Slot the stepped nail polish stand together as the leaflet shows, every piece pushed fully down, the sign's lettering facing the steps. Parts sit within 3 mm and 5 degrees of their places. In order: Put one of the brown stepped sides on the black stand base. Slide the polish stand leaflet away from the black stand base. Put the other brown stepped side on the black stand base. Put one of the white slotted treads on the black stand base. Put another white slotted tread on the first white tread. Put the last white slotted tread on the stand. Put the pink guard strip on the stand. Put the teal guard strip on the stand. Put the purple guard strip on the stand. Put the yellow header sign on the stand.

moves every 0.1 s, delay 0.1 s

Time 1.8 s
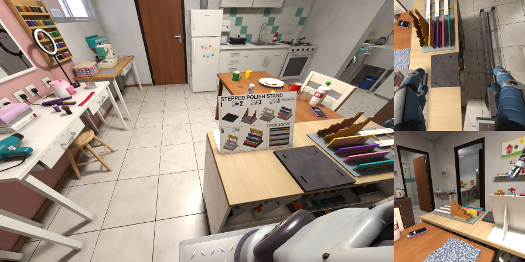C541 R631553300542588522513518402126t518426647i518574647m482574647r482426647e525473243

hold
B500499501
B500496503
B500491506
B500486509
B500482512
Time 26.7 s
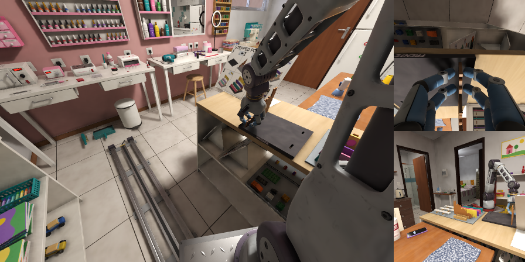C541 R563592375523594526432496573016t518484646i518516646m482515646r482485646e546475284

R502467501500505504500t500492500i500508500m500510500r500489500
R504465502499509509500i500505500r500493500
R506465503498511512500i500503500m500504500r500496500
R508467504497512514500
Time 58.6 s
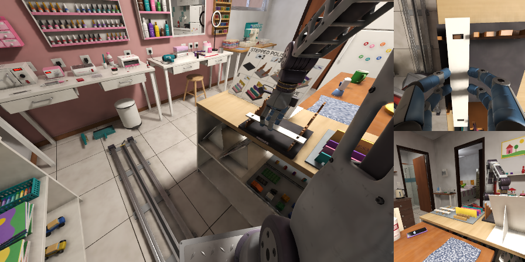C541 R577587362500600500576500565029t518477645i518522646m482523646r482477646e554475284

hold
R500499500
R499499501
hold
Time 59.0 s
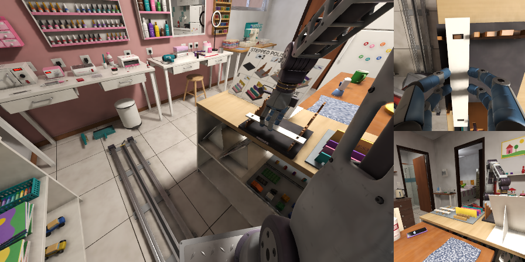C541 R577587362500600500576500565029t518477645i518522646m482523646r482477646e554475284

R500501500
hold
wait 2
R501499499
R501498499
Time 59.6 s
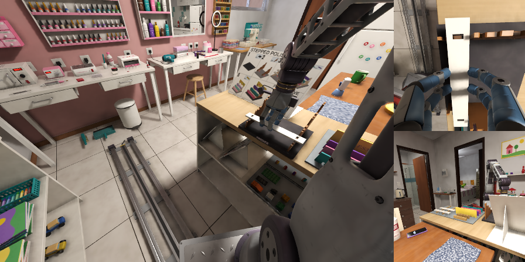C541 R577587362500600500576500565029t518477645i518522646m482523646r482477646e554475284

R500499499
R500501500
hold
hold
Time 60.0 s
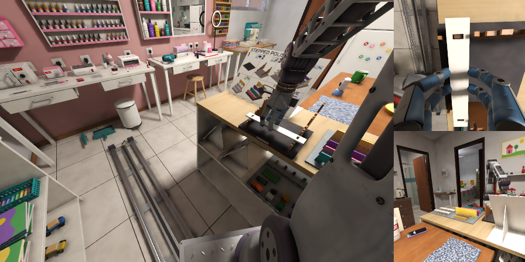C541 R577587361500600500576500565029t518477645i518522646m482523646r482477646e554475284

hold
R500501500
R500502500
R500503500
R500503500
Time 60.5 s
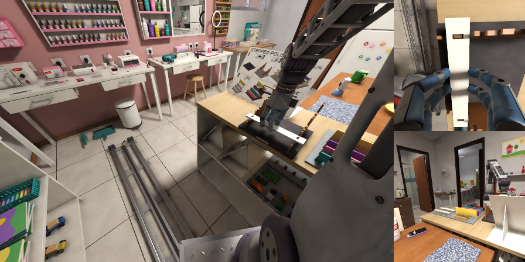C541 R577587362500600500576500565029t518477645i518522646m482522645r482478645e554475284

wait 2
R500500500
R500497500
R499495500500500499500
R498495499
R498497499
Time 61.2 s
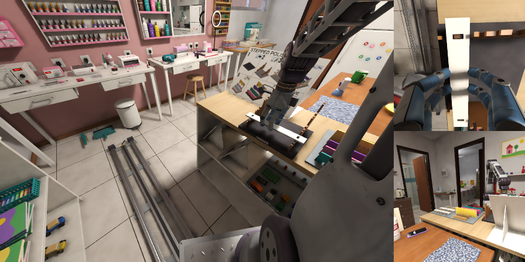C541 R577586361501600500576500565029t518477645i518522646m482522645r482478645e554475284

hold
hold
R501501500
R502502501
R501503501
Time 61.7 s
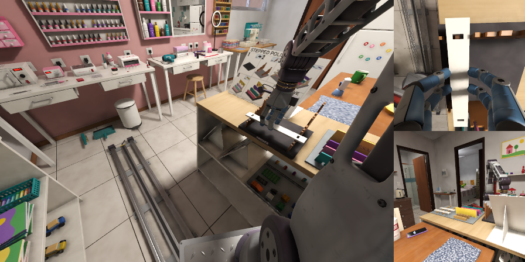C541 R577586361501600500576499565029t518477645i518522646m482522645r482478645e554475283

R500503500
R500502500
hold
hold
hold
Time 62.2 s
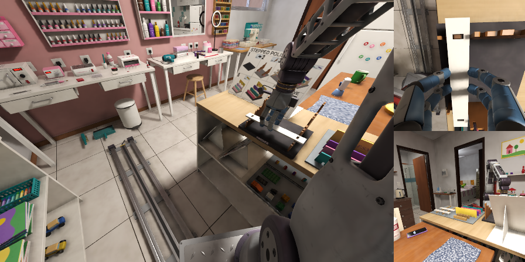C541 R577587361501600500576500565029t518477645i518522646m482522645r482478645e554475284

R500501500
R500503500
R500504500
R500504500
R500504500
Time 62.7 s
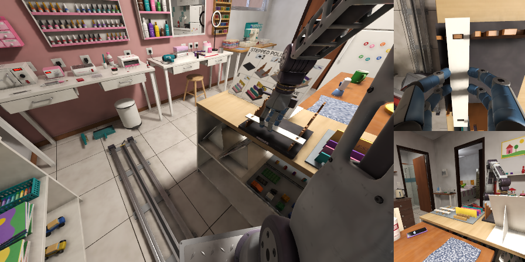C541 R577588362501600500576499565029t518477645i518522646m482522645r482478645e554475284

R500505500
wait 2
R500501500t500524490i500465483m500465483r500535483
R500500500t500508497i500487496m500487496r500513496
Rt500499500i500500501m500500501r500500501
Ri500501500m500501500r500499500
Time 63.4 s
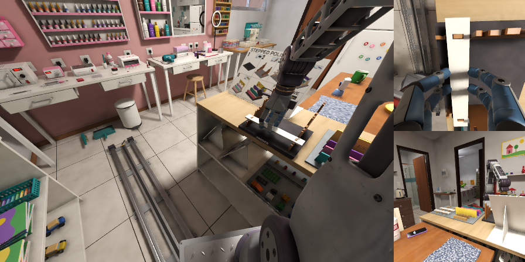C541 R577589362501600500576500565031t518476645i518524646m482524646r482476646e554475285

hold
Rt500500499i500500499m500500499r500500499
Rt500498500i500502500m500502500r500498500
Rt500492500i500508500m500507500r500493500
R500495500t500491501i500509500m500509500r500491500
R500487500501500500500t500494501i500506500m500506500r500494500
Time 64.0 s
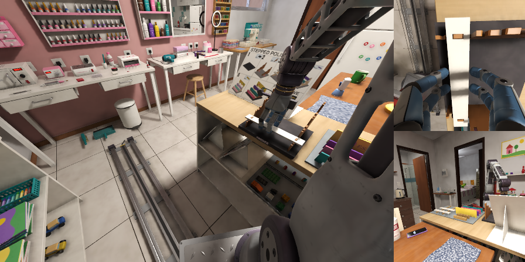C541 R577589361501600500576500565042t518471645i518529646m482529646r482472646e554475285

R505476496502500500500
R512468490503500499500r500500501
R522466482505500498500
R532472474506500497500
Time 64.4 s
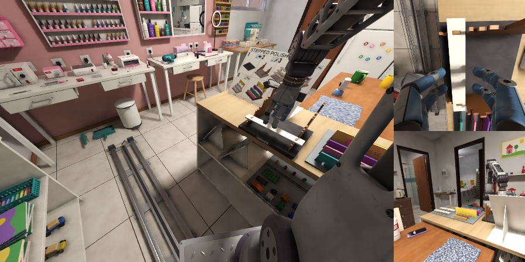C541 R580578359502600503576496565050t518467646i518533646m482533646r482467646e553474278

R539479467507500496500
R542486464507501495500m500500501
R543492463506501494500
R544496464505501493500
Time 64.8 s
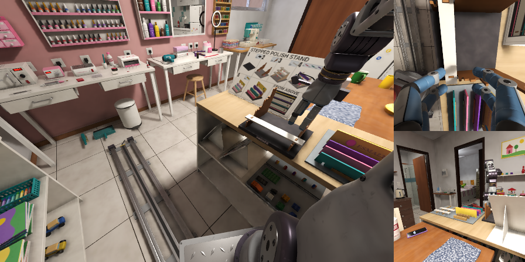C541 R597570346507599514576486563050t518467646i518533646m482533646r482467647e550471263

R544498464504500492500
R544500464504500492500
R544501464502501493500
R544502464499501494500
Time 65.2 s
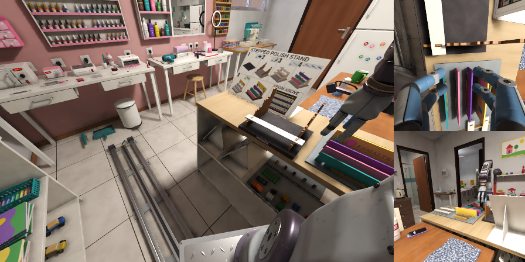C541 R615569331517596520574474562050t518467646i518533646m482533647r482467647e546470255

R544504465498501495500
R544505465497501496500
R545505465496501496500
R545505465496501496500
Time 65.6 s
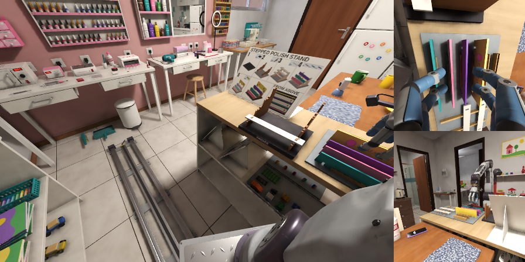C541 R634571316523596518573471561050t518467646i518533646m482533647r482467647e548470256

R545506464495501498500
R545506465495501501500
R546507465494501503500
R546507465494501505500
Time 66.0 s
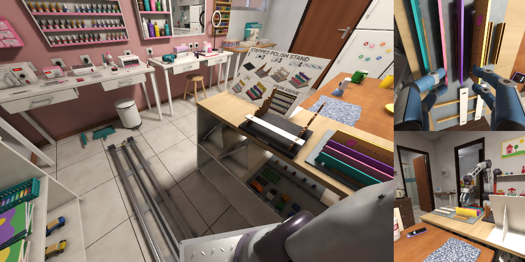C541 R652573301524596512574474562050t518467646i518533646m482533647r482467647e557471259

R546508465494501507500
R546508465495501508500
R546509465495501508500
R545509465496500508500
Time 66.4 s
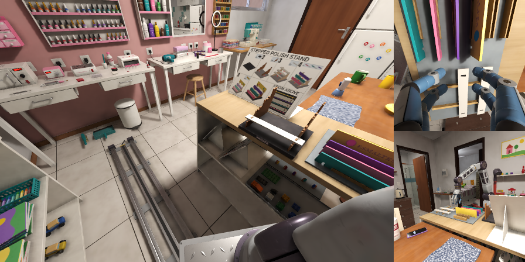C541 R671576286514599504576486563050t518467646i518533646m482533647r482467647e576475262

R543510467497500508500
R539511470498501507500
R532512476498501505500
R522512483499500503500
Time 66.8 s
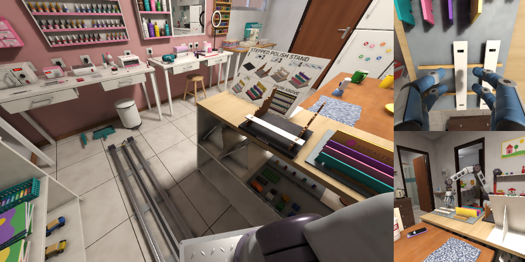C541 R688580273503600501578498563050t518467646i518533646m482533647r482467647e596484261

R512511491499500502500
R505510496
R501508499500500500500
hold
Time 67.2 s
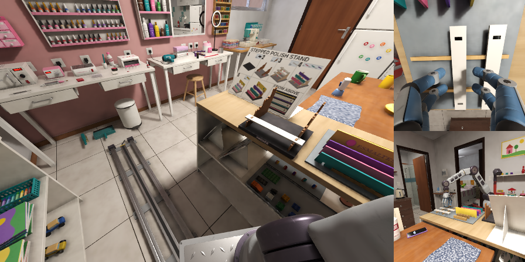C541 R693585269500600500578500563050t518467646i518533646m482533647r482467647e605489260

hold
hold
R500506500
R500514501
R500520501
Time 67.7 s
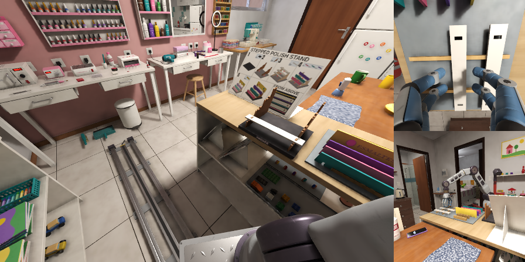C541 R693586269500600500578500563050t518467646i518533646m482533647r482467647e605489260

R500520501
R499517500
R499513500
R500507500
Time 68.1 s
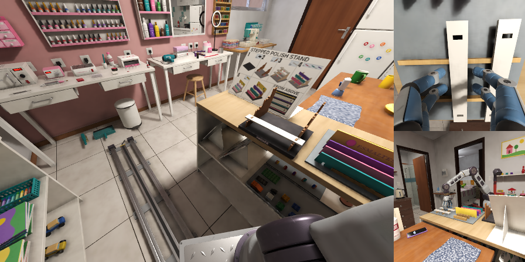C541 R693594269500600500578500563050t518467646i518533646m482533647r482467647e608491260

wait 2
Rt500501501i500499501m500498500r500502500
Rt500505501i500495501m500494500r500506500
Rt500508500i500492500m500491500r500509500
Rt500510500i500489500m500489500r500511500
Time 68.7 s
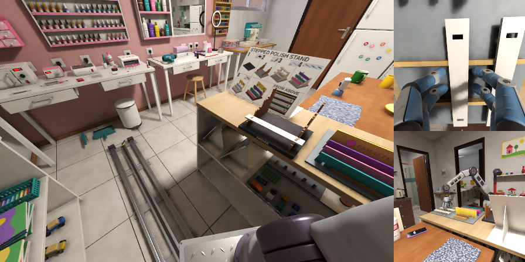C541 R693596269500600500578500563048t518468647i518532647m482531647r482469647e608491260

Rt500506500i500494500m500494500r500506500
Rt500506500i500495500m500499500r500501500
Rt500507497i500490497m500488496r500511496
Rt500520492i500471488m500469487r500530487
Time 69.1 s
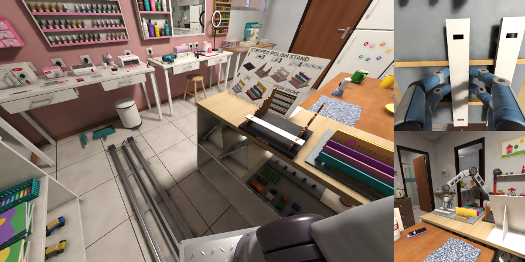C541 R693596269500600500578500563033t518476647i518525647m482525647r482475647e608491260

Rt500531484i500456475m500455474r500544475
Rt500533483i500454472m500453471r500547472
Rt500533483i500454472m500453471
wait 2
R500492500500500499500
R499482501
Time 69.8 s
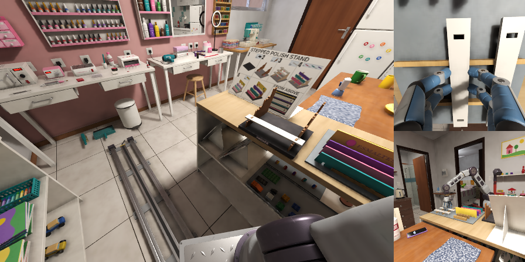C541 R693596269500600500578500563029t518478646i518523646m482523646r482478646e608491260

R495469505500500497500
R490462510500500495500
R480460517501500493500
R473463524502500492500
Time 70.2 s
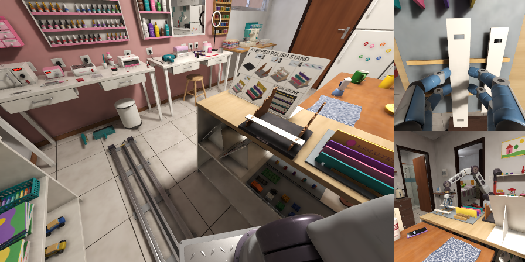C541 R691585271504600500578496563029t518478646i518523646m482523646r482478646e601486261

R467468531503500492500
R464474534503499492500
R462480536503499492500
R461483536504499492500
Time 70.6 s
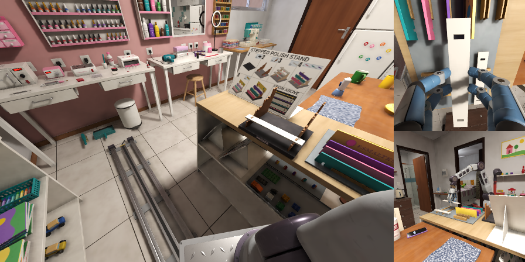C541 R678571283516599503576485563029t518478646i518523646m482523646r482478646e581477262

R460487537505499493500
R460489537506499495500
R460492538505499497500
R460493538505499499500
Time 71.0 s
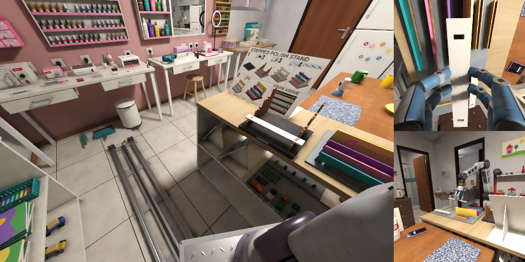C541 R662565299526596510574474562029t518478646i518523646m482523646r482478646e563472261

R460495539504499501500
R461495538504499502500
R461497539504499503500
R460497538503499503500
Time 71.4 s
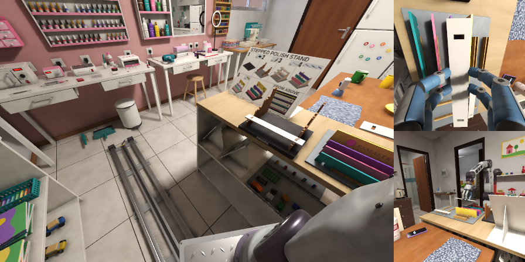C541 R645563315526595515573470562029t518478646i518523646m482523646r482478646e553471259

R460499539502499504500
R461498539502499505500
R461499539500499507500
R461500539498499508500
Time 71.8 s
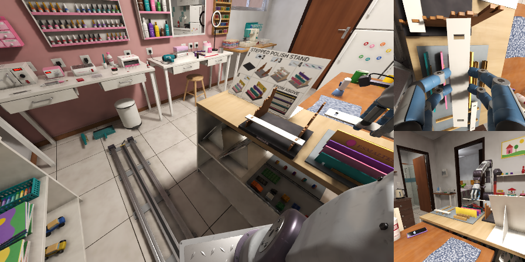C541 R628562331522596519574472561029t518478646i518523646m482523646r482478646e550471258

R461502540497499508500
R462503540496499508500
R461504540495499508500
R461506540494499507500
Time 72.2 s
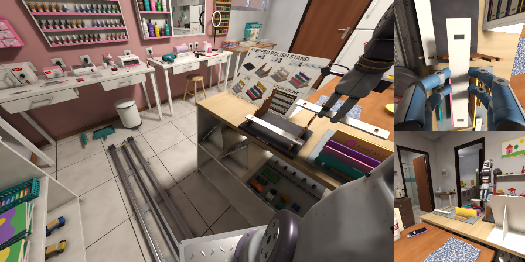C541 R611563347511598514575482563029t518478646i518523646m482523646r482478646e553471265

R462509540494499506500
R463512538494500505500
R468517532495500504500
R475521526496500503500
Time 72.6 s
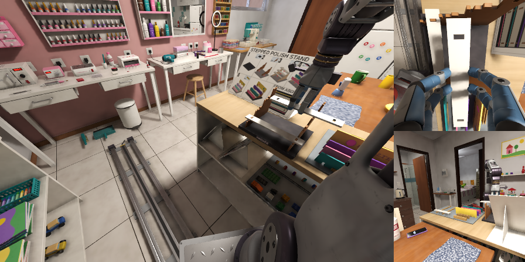C541 R595566363503600505576494565029t518478646i518523646m482523646r482478646e556474278

R485520516497500502500
R492517508
R497513502
R500510501
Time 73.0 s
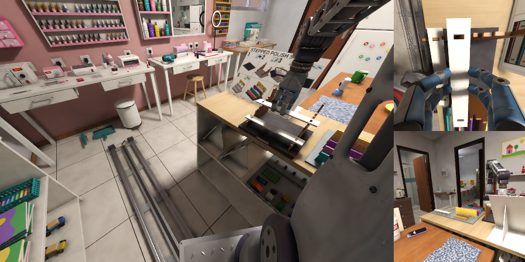C541 R587574370501600500576499565029t518478646i518523646m482523646r482478646e557476287

R500505500
hold
hold
hold
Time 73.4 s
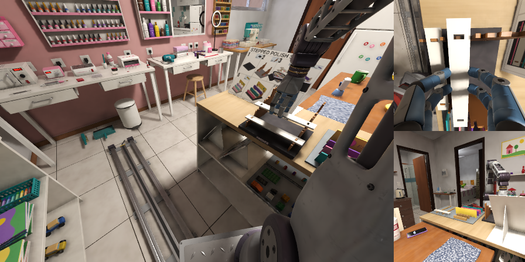C541 R587577371500600501576499565029t518478646i518523646m482523646r482478646e558477288

R501501500
R501503501499499500500
R501503501
R500503501
hold
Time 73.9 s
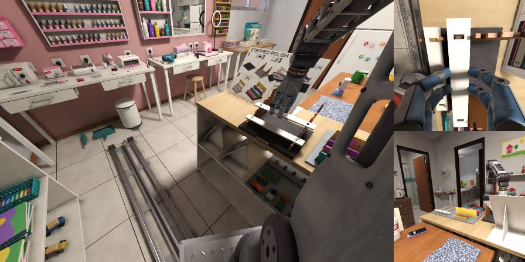C541 R587578371500600500575500566029t518478646i518523646m482523646r482478646e558477289

R500501500
hold
hold
R501499499
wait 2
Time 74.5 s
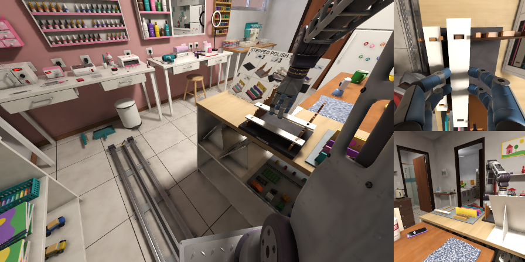C541 R588578371500600500575500566029t518478646i518523646m482523646r482478646e558477289

R500501501
hold
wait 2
R500501500
R500502500
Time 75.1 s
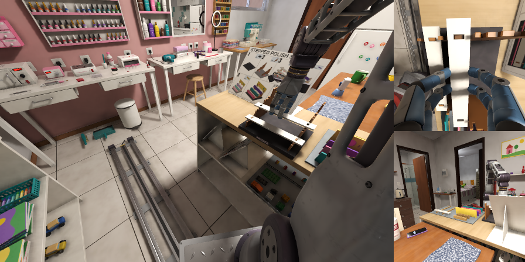C541 R588578371500600500575500566029t518478646i518523646m482523646r482478646e558477289

R500503500
R500503500
R500502500
hold
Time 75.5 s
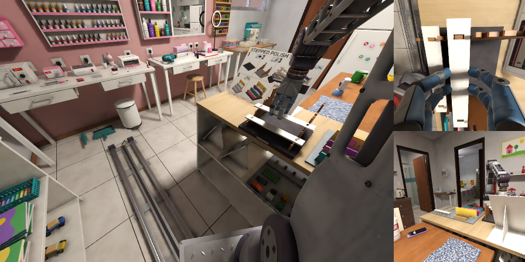C541 R588579371500600500575500566029t518478646i518523646m482523646r482478646e558477290

hold
R500501500
R500503500
R500504500
R500503500
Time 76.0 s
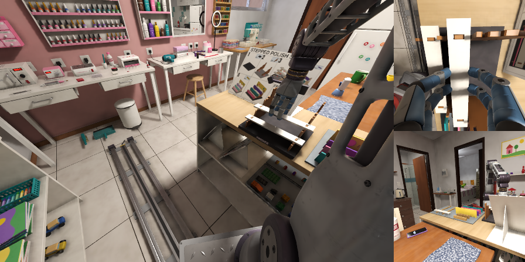C541 R588580371500600500575500566029t519478646i518523646m482523646r482478646e558478290

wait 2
Rt500517493i500473489m500473489r500526490
R500500500t500499500i500499500m500499500r500501500
Ri500500501m500500501r500500501
Ri500501500m500501500r500500499
R500501500t500500499r500500499
Ri500500499m500500499r500500499
Rt500496500i500504499m500504499r500496500
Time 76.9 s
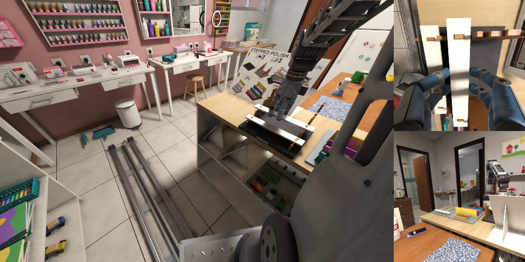C541 R588580371500600500575500566034t519476646i518526647m482526647r482475646e558478290

Rt500491501i500508500m500509500r500491501
R500496500t500490501i500508500r500491500
R500488500t500495500i500505500m500505500r500495500
R502477498502500500500t500499500i500501500m500501500
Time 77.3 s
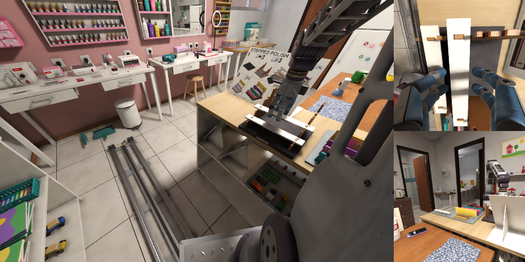C541 R588579371500600500575500566050t519467646i518533646m482533647r482468647e558478290

R507467495503501499500
R515462489504501498500
R526464481506500497500
R535471473507500496500
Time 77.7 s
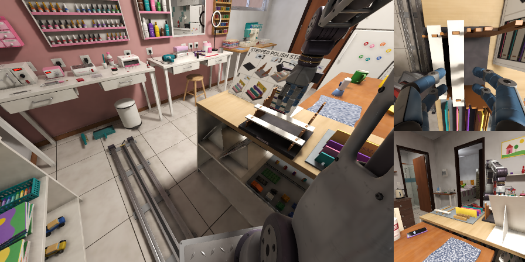C541 R592566368502600505576495565050t519467646i518533646m482533646r482467646e557475283

R540480469507500495500
R542489467506501494500
R544494466506501493500
R544498466505501493500
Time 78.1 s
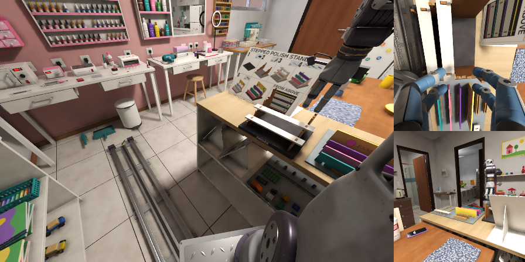C541 R609558355509598515575483564050t519467646i518533646m482533646r482467646e555472270

R544502467504500492500
R544504467503501492500
R544506467502501493500
R544507467500501494500
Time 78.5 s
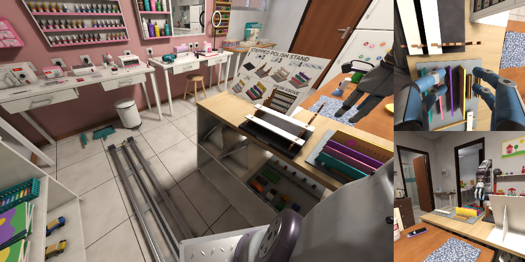C541 R628559342519596521574472561050t519467646i518533646m482533646r482467646e554471263

R545509467498501495500
R545509467497501496500
R544510468497501497500
R544511468497501498500
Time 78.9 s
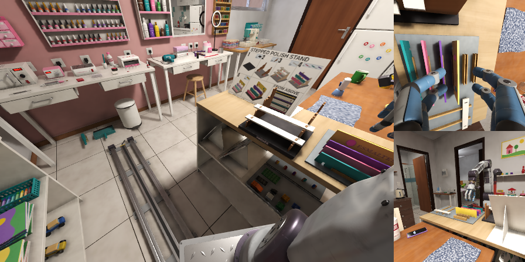C541 R647562328525595519572468561050t519467646i518533646m482533646r482467646e558472263

R544511468496501498500
R545512469496501500500
R544512469495501502500
R545512468494501504500
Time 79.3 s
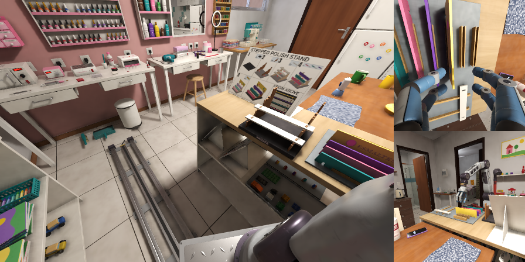C541 R665567315526596514573471562050t519467646i518533646m482533646r482467646e568474266

R545512468494501506500
R545513468495501508500
R545513469495501508500
R545513469495501508500
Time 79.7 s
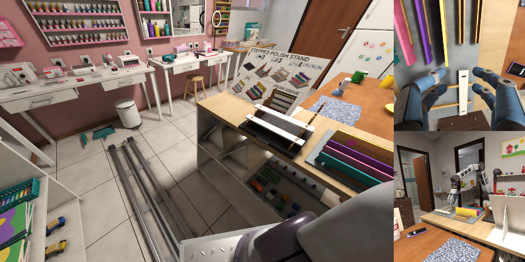C541 R684572301516598507576483563050t519467646i518533646m482533646r482467646e586480268

R545515469496501508500
R542516470497501508500
R537516473498500507500
R530515479498500505500
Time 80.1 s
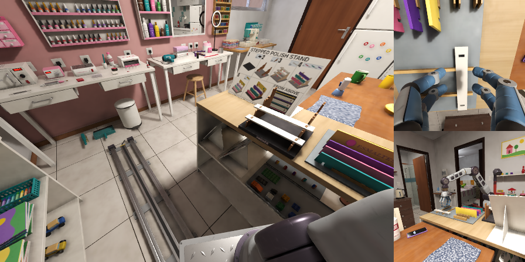C541 R701578288504600501578496563050t519467646i518533646m482533646r482467646e607491268

R520514486499500503500
R511512492
R505509496
R502507499499500500500
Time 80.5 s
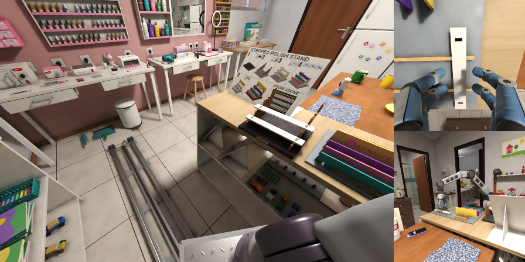C541 R709584283500600500578500563050t519467646i518533646m482533646r482467646e618500267

hold
R500501501500500500500
hold
hold
R500507500
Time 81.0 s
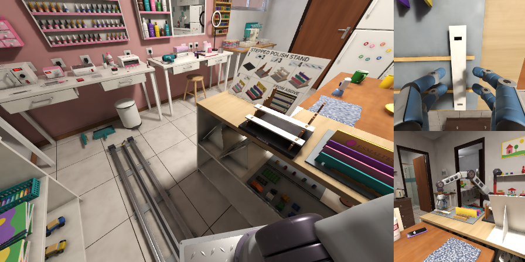C541 R709585283500600500578500563050t519467646i518533646m482533646r482467646e618501267

R499514500
R499519500
R499519501
R499518501
